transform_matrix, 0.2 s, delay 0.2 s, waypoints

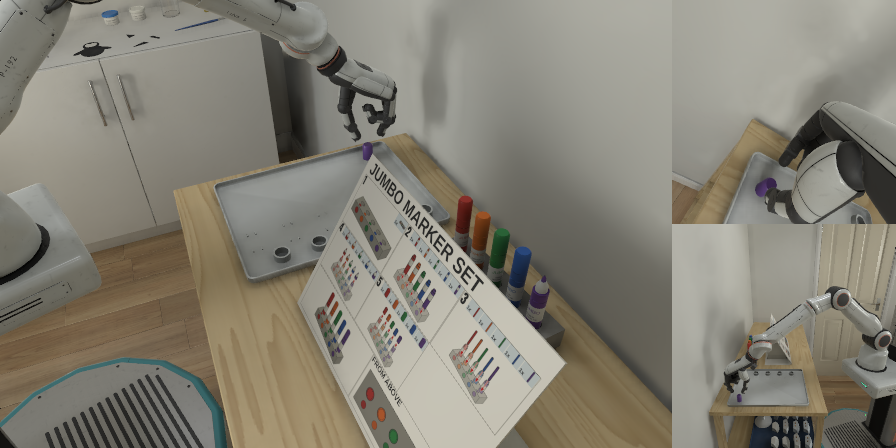R 830 -54 76, 0 0 -100, 92 -38 0, 20, tips 21 38 176, 21 96 178, 9 62 105, -14 57 94, -31 55 84. Base. Camera 130 -900 715, 44 63 -64, 79 -61 -6
matrix: 0.380 0.925 -0.002 0.830 0.925 -0.380 -0.004 -0.054 -0.005 0.000 -1.000 0.076; gripper: 0.020; thumb: 0.021 0.038 0.176; index: 0.021 0.096 0.178; middle: 0.009 0.062 0.105; ring: -0.014 0.057 0.094; little: -0.031 0.055 0.084
base: 0.000 0.000 0.000

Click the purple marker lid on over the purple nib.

matrix: 0.388 0.922 -0.003 0.823 0.922 -0.388 -0.006 -0.055 -0.006 -0.001 -1.000 0.056; thumb: 0.021 0.037 0.176; index: 0.021 0.095 0.178; ring: -0.014 0.057 0.093; little: -0.030 0.055 0.084
